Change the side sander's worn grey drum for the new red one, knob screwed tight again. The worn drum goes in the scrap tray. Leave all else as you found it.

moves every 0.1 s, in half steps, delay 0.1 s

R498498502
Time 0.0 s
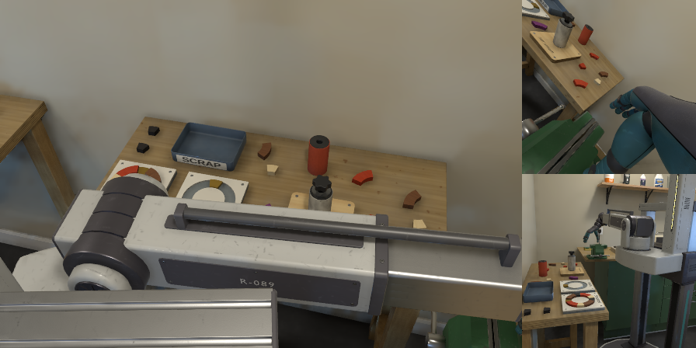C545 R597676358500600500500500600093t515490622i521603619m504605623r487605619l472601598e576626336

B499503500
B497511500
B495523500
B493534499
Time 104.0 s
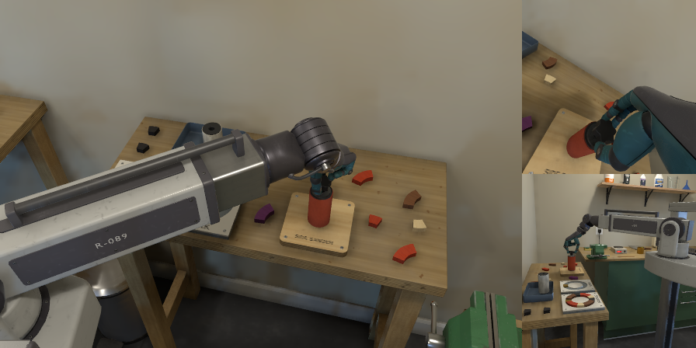C545 R527680428499600500565501576031t515524622i524570623m506569622r492530574l483531565e490630395

R498500502498620498500r500499496l501499496
R500500502498618498500t503514496m500497499r500499496l501499496
R500500502498620498500t503513496i498490498r500499496l501500496
R500500502498622500500t502508498i499494499m500498499r500500498l500500499
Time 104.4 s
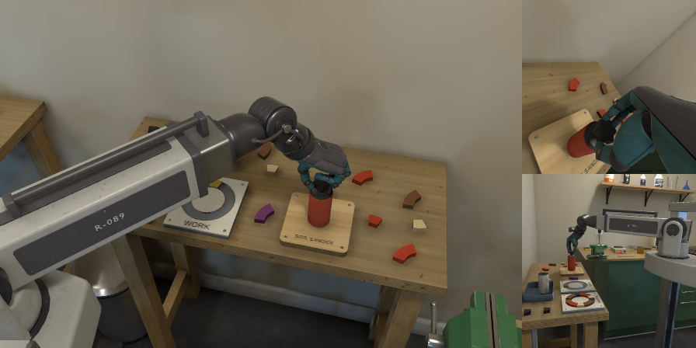C545 R527680428499600501599501510031t515523622i524570623m506569622r492529570l484530561e480630405

R500500502496622500500t500502500i500499500m500500501r500500501l500500502
R498500502496608500500t499500500i500501500m500501500r500501503
R498500504496572500500m500502500
R500500502496520502500t500501500i500501500
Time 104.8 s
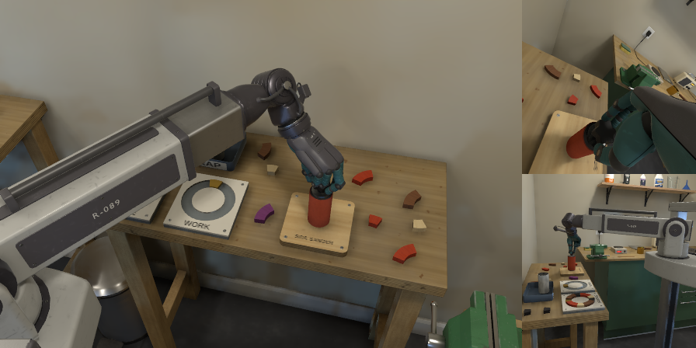C545 R527680428501600501574500432035t513521622i524571623m506570622r492529571l484530562e484630428

R500500502498456502500t501500500i500501500m500502500
R500500502500410502500t501497500i500504500m500504501
R500500502500392500500t501497499m500503500
R500498502500390498500t501504500i499497500m501499501r499502506l498502509
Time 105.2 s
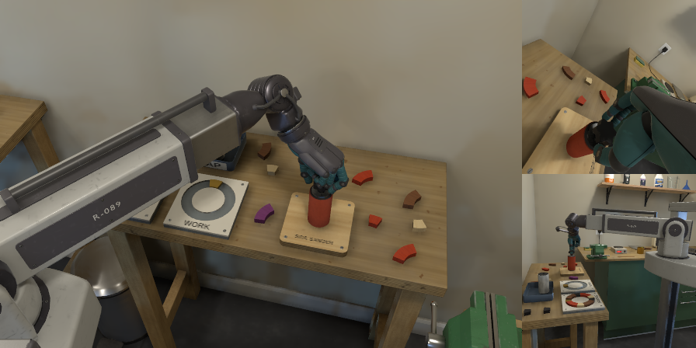C545 R527680428499600500595501467039t514519622i524574623m506573622r492529572l484530562e481630421

R500498502500390498500m501497501
R502498502502408498500l499502507
R502498502502448498500i500495500m500499500
Rt500515496i499491499m499494498r500499497l501500499
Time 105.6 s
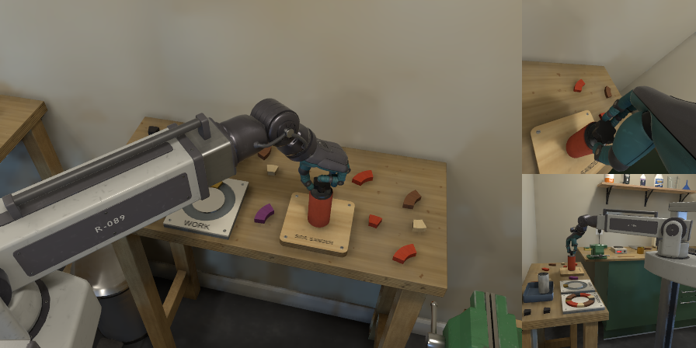C545 R527680428500600499593500536035t517521622i524571623m507571623r491531578l482532570e481630404

Rt500526491i499487497m499490496r500499496l501499496
Rt499521493i499489497m500493497r500499496l502499496
R500500500500516500500t499515496i499493499m500497499r500499496l502500496
R500500502500556502500t498514496i499493499r500499496l502500496
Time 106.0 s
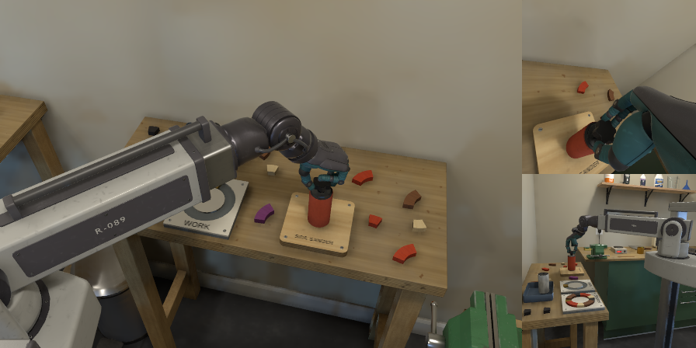C545 R527680428500600500593500537031t517523622i524570623m506569622r492530575l483531566e481630402

R500500502500590502500t499514496m500496499r500499496l501499496
R500500502498604500500t500512497m500496499r500499496l501499496
R500500500498608500500t501508498i499496499m500498499r500500498l500500499
R498500500498608500500t500501500i500499500m500499500r500500501l500501502
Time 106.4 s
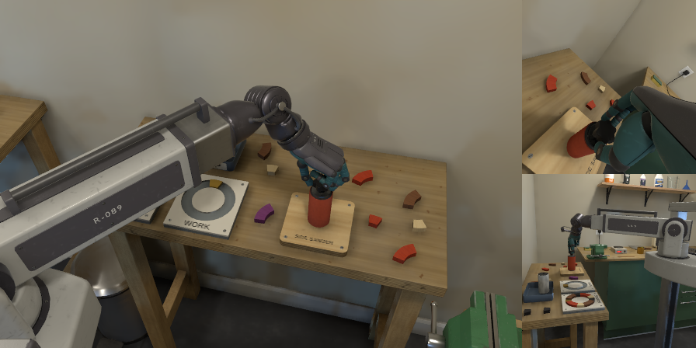C545 R527680428500600500597501475032t515523622i525570623m506570622r492529570l484530561e479630414

R498500502498592500500t501500500i500501500m500501500r500501502
R498500502498554500500
R500500502498502502500t501500500i499501500m500502500r500500501
R500500502498440502500t500499500i499501500
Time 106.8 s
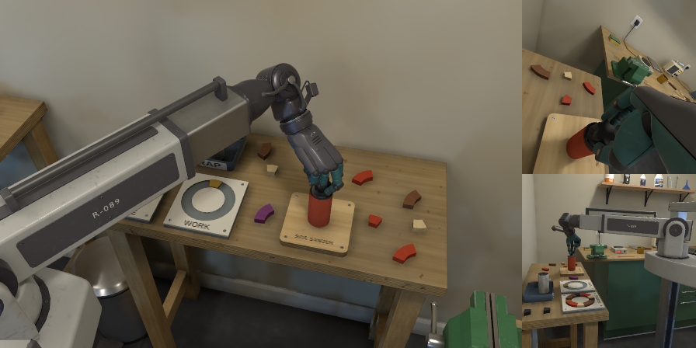C545 R527680428500600500571500430035t515522622i525572623m506571622r492530573l483531563e485630429

R500500502500396500500t500496500i500504500m500504500
R498500502500380500500t499496500i500506500r500501502l499500502
R500498500502378500500i500504500m500503501r500501503l499501506
R502498502502380498500t500499500i499501500r500501503l499501506
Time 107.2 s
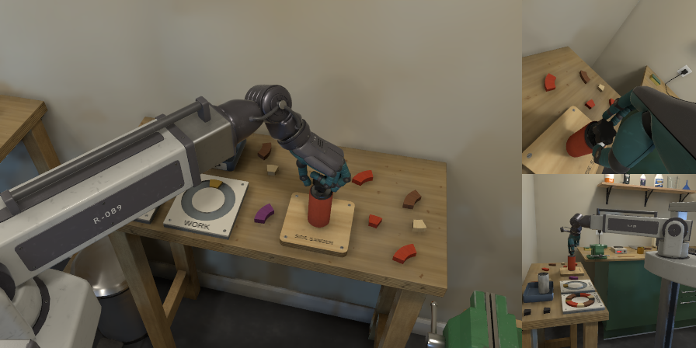C545 R527680428499600499600501494043t515518622i525577623m506575622r492530574l483531564e479630415

R502498502504382498500t500505500i499493500m500499501r499501503l499501505
R500498504504382498500t500508500i499489500m500494500l500501503
R502498504504392498500t500511500i500489500m500491500
R502498502504426498500i500497500m500490500
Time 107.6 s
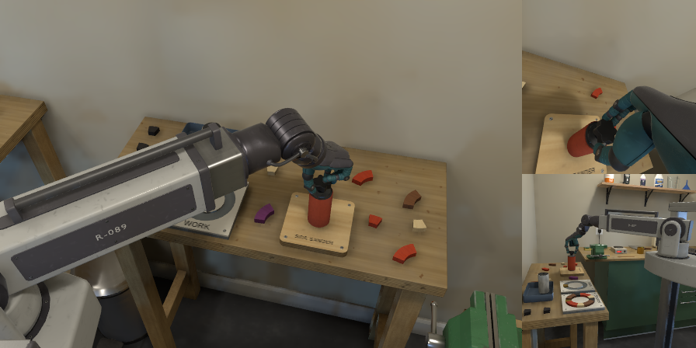C545 R527680428500600499570501571034t515522622i524570624m506572623r491532578l482532570e486630397

R500498502504462500500t501509497i499490498m500495498r500500499
R498498502502484500500t502525490i498482496m500489495r501499496l501499497
R498498504500500500500t503532486i497477494m499485493
R498498502500522502500t504536484i497476493m499484493r500499496l502499496
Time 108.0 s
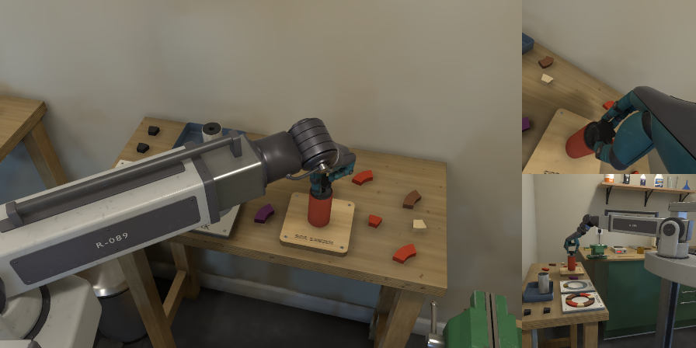C545 R528680428501600500549500587029t515524622i524568623m506568623r492531577l482532568e494630393

R498496502500540500500t505539481i496474492m500482492r500499496l502500496
R498498502500550500500t506535484i496476493m500486494r500499496l502500496
R498498502500552500500t508532486i496478494m500487495r500499496l501499496
R498498502500552500500t509536482i495476492m499484493r500499496l500499496
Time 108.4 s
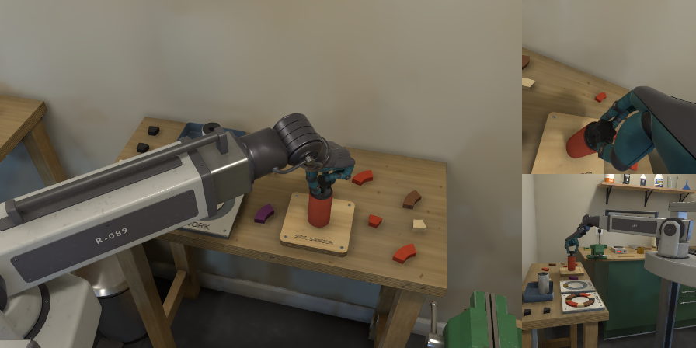C545 R527680428500600500572500569027t512526622i525568623m506567622r492530572l484531563e488630395

R500498502500550500500t509532485i495478493m500486494r500499496l500499496
R500498502498550500500t510536482i495475492m500484493r500499496
R500496502498552498500t510540479i496473491m500482492r500499496l500501498
R498496502498552498500t511542478i496472491r500500496
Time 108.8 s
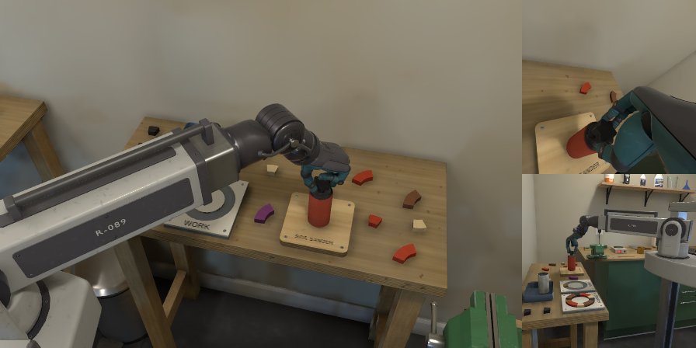C545 R527680428500600500592500539027t512525621i524568623m505567622r492529568l484530558e482630401

R498498502498552500500m500482492r500500496l500501499
R500498502500552500500t514541478
R500496502500552500500t516541478r500500497
R498496502498552500500
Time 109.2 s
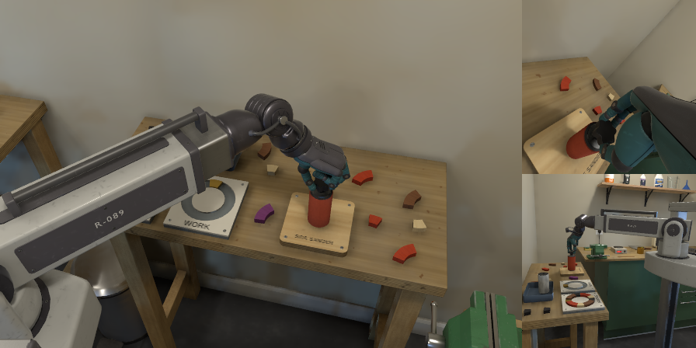C545 R527680428500600501600500502025t507526621i528565623m506567622r492528565l483531557e479630409

R498496502498548502500t519542477i492473490m499481491
R498496502500536502500
R498496500500526500500
R498498502500498500500t523541478i497474491m499483492
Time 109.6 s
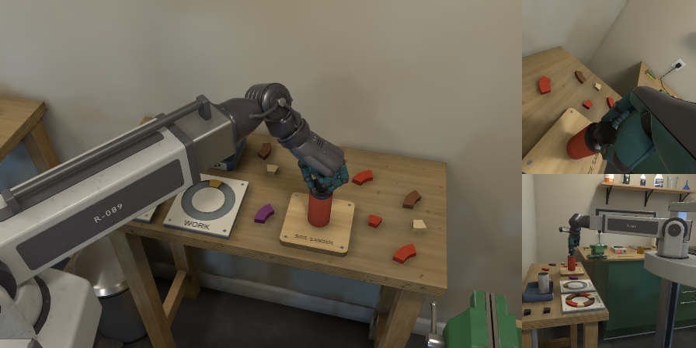C545 R527680428500600501597500474026t505526621i523567623m507567622r492528564l483531556e479630416

hold
R498498502
Rt520541478i492472490
Rt520541477i491471489m498484493
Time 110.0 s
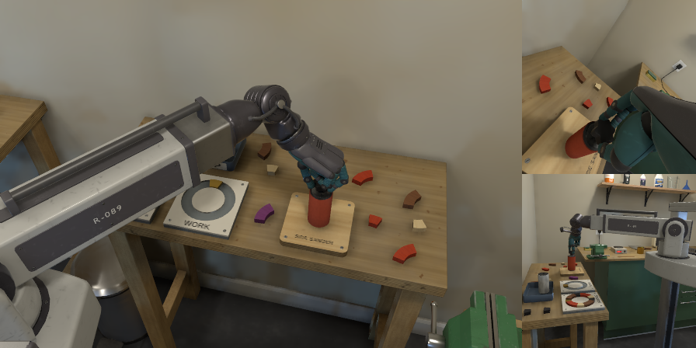C545 R527680427500600500597500477025t510526621i529566623m507566621r492528564l483531556e479630415

R500500504500500500500t519540478i489471489m499485494
Rt519540478i488471488m499487495
hold
Ri493470489
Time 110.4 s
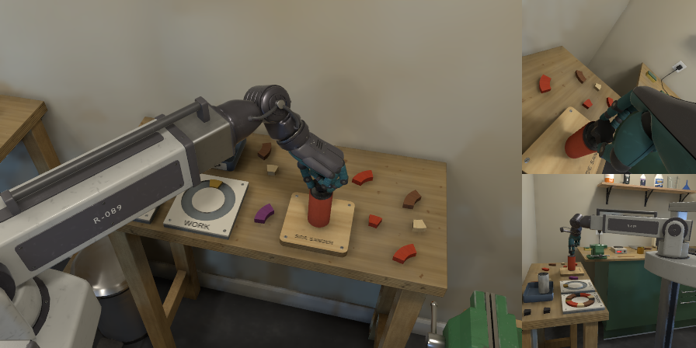C545 R527680427500600500598500478026t510526621i526567623m505565621r492528564l483531556e479630415

Ri494471490
hold
Rt513524491i498483496m501493497r500500499
Rt501502500i499498500m500499500r500500499
Rt499499500i499500500m500501500r499500500
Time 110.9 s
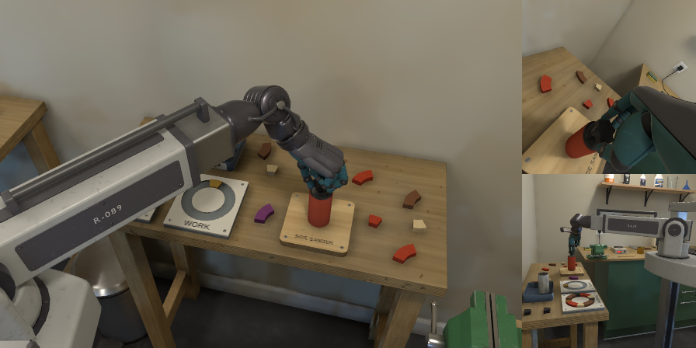C545 R527680427500600500598500479027t511525621i525569623m505565621r492528564l483531556e479630415

Rt500499500i498501500r499500500
Rm500501500r500500499
Rt501499500i499500500m500501500r501500500
Rt502496499i500504499m500504500
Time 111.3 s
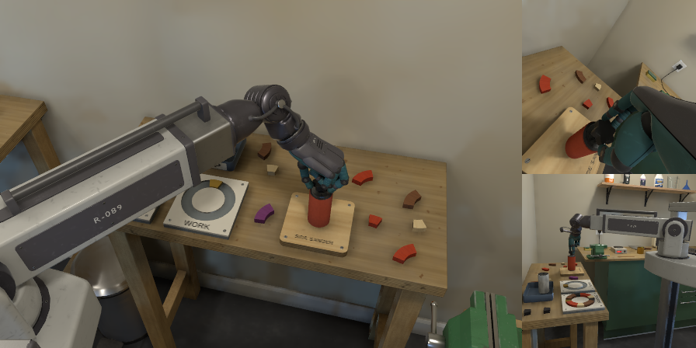C545 R527680427500600500597500477032t509523621i524571624m505567622r492528564l483531556e479630416

Rt505493500i500506499m500510501r500500504l500500506
Rt505493500i500507499m501511501r499502509l500500505
Rt504498501i500503500m501507501l499500509
R500498504500480500500i500499500r499501505l500500504
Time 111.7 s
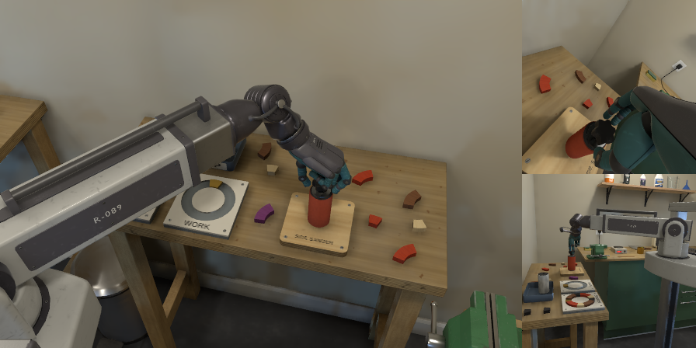C545 R527680427500600500597500477047t514516621i524578623m505578623r492529571l483531561e479630416

R500498510500438500500t501502500i500498500m501499500r499501505l500501507
R500498512500402500500t500502500r500501503l500502506
R500496508500388500500m500498500r500501503
R502496504500386500500
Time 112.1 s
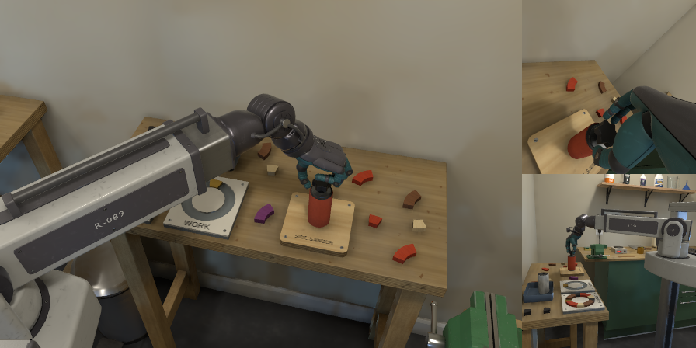C545 R527680429499600499596501526044t515518622i524576623m506578623r491531577l482532569e480630408

R502498502502388500500m500499500l500500501
R502500502504388500500t500502500i500498500m500498500
R500500504504386500500t500505500i500494500m500494500
R500498504504406500500t500499500i500491500m500491500
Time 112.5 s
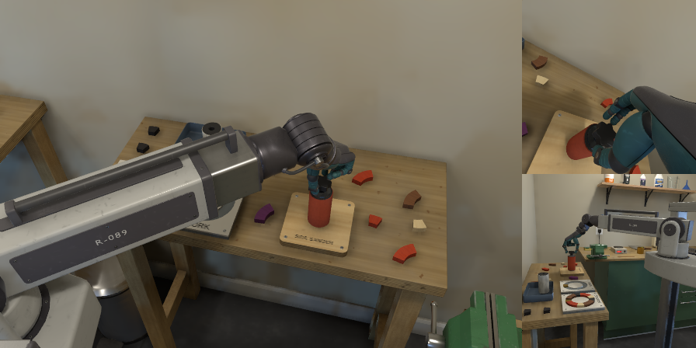C545 R527680429500600499547501588042t515518622i524575623m506575623r491531578l482532570e492630395

R502498504502448500500t500499500i500490500m500490500
R500500502500480502500t500504499i500495500m500497500
R498500502t501520495i499495498m500494497r500499497l501500499
R498500502500508502500t503536488i498487496m500487494r500499496l501499496
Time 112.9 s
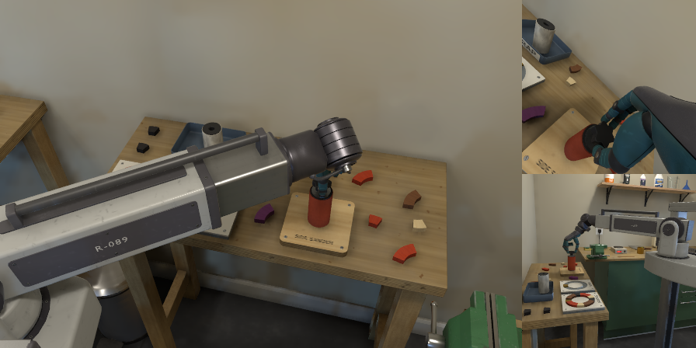C545 R528680429500600500514500599033t515519622i524567623m506567623r491531578l482532570e504630393

R498498502500528500500t505545479i497479493m499480490r500499496l502499496
R498498502500544500500r500499496l502499496
R498498504500552500500t508544479i497478493m499478490r500499496l502500496
R500498504500552500500r500499496l501499496
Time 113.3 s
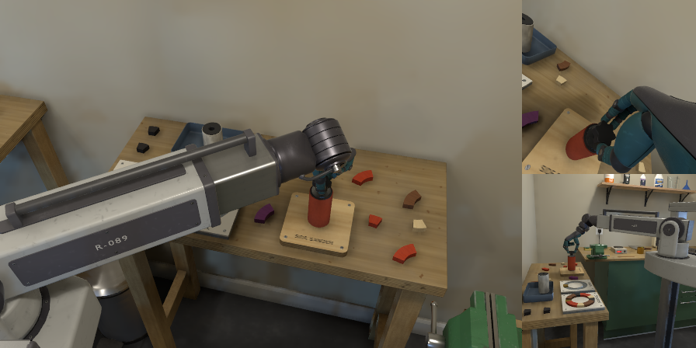C545 R527680429500600500536500593028t510524621i524566622m505566622r492530574l483531565e499630393

R500498504500552498500t513543479r500499496l501499496
R500498502500552498500t516543478m497477489r500499496l500500497
R498498502500552500500t518543478r500499496l500500498
R498498502500552500500t521542478m500481490r500499496l500500498
